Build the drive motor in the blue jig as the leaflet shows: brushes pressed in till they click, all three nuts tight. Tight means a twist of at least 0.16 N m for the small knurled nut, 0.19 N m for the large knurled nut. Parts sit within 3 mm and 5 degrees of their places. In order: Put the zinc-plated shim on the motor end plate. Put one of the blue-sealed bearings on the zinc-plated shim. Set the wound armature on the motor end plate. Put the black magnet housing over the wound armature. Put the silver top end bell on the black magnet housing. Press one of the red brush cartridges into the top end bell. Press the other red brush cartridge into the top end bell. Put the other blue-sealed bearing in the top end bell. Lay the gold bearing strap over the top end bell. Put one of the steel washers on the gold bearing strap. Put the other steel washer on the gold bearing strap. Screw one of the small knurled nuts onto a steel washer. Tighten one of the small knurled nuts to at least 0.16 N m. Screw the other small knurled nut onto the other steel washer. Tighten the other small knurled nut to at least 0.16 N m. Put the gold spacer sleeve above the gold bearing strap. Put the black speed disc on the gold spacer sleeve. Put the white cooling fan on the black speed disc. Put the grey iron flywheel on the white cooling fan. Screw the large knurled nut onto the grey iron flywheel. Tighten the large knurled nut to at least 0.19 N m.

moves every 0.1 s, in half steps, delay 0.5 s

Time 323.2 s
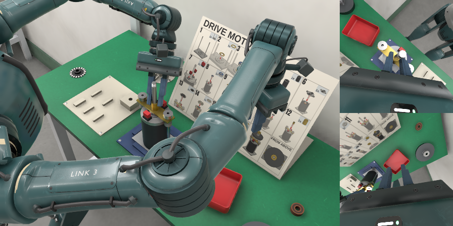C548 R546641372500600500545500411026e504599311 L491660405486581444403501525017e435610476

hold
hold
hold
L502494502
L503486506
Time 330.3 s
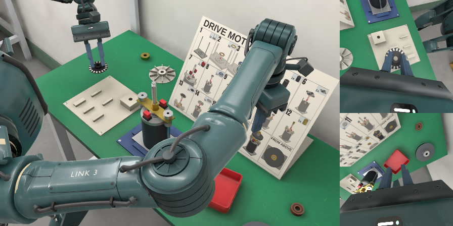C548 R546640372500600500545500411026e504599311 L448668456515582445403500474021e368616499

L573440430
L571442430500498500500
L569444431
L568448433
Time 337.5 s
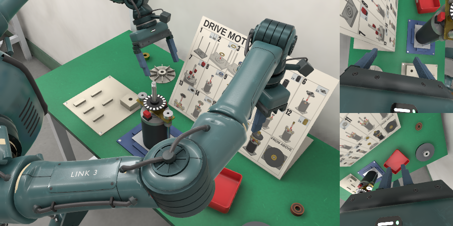C548 R546640372500600500545500411026e504599311 L496671458535585460425500434108e404612496

L503538534
L501522512500496500500
hold
hold
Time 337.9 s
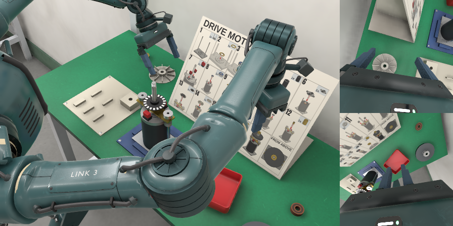C548 R546640372500600500545500411026e504599311 L497684477539586468437500422109e403618497

L500500500
hold
hold
hold
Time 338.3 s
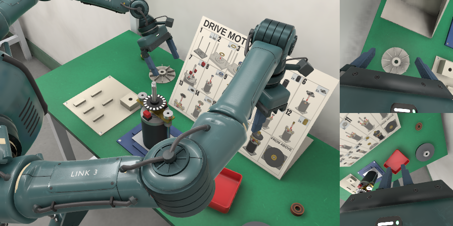C548 R546641372500600500545500411026e504599311 L498692484541586470441499419109e404620496

hold
L490508501
L480516502500498500500
L480530504
L490536501
L496534500
L500520500
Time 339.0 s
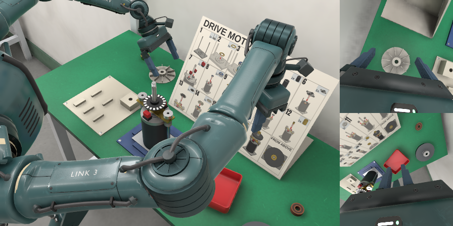C548 R546641372500600500545500410026e504599311 L497692484541586470441500419109e404620497

L500510500
hold
L500500500
L500500500500500500460
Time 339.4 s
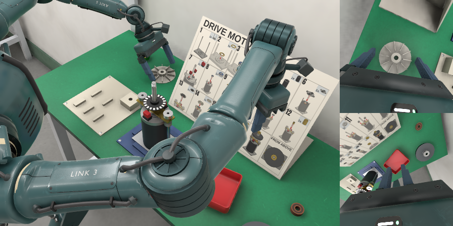C548 R546641372500600500545500411026e504599311 L495699484541586471442500418109e402623497

L500500500500500500460
L500500500500500500460
L500500500500500500460
L500500500500500500490
L500500500500500500490
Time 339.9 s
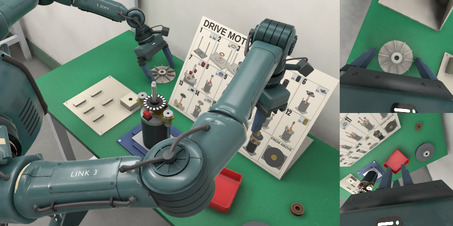C548 R546641372500600500545500411026e504599311 L495700484541586471442500418109e402624497

L500500500500500500490
hold
hold
hold
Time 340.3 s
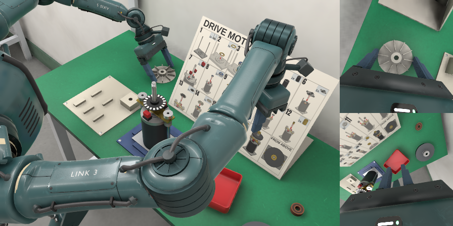C548 R546641372500600500545500411026e504599311 L495700484541586471442500418093e402624497

hold
L500490500
L500476496
L496456478500504500500
L492440457500508500500
L488430437500512500500
L486426425500514500500
L484426421500516500500e496458498
L484424417500516500500e502456496
L485424415500516500500e502464496
